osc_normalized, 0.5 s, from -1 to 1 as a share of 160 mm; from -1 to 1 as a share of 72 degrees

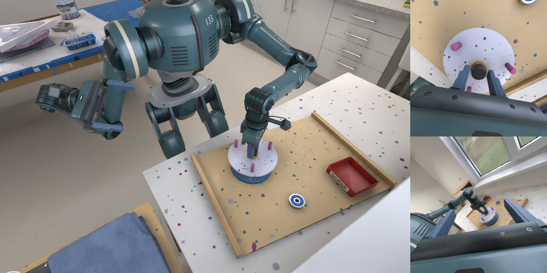R 277 -305 352, 66 75 -7, 67 -62 -41, 110. L 429 24 108, 0 0 -100, 50 -87 0, 41. Base. Camera 809 -357 722, -62 33 -72, 52 85 -6

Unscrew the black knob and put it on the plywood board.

[0.000, 0.000, 0.000, 0.000, 0.000, 0.000, -1.00, 0.000, 0.000, 0.002, 0.002, 0.000, -0.783, 0.26, 0.000, 0.000, 0.000]
